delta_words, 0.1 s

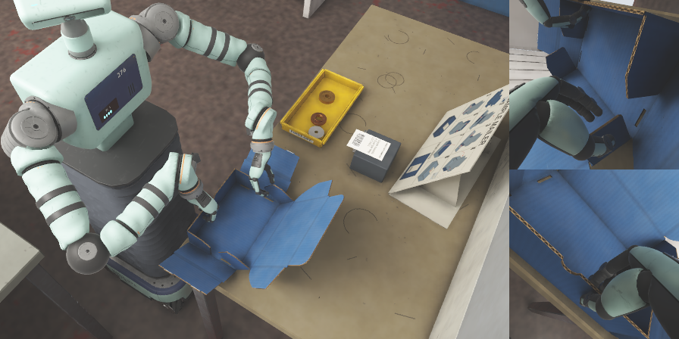R -136 1112 612, -21 97 13, 81 25 -53, 0, tips 12 35 103, 17 44 104, 2 46 104. L 44 1089 688, 47 86 -19, 52 -10 85, 28, tips 13 -21 104, 17 -60 105, 4 -63 104. Base. Camera 2063, 0 83 56, 100 0 0

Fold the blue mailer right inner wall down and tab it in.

R left 1 down 5 away 1 tipaway 0 open 1t506533478i499479487m502489494 L right 5 down 8 near 2 tipaway 0 open 5t500505501i500498501m500500501
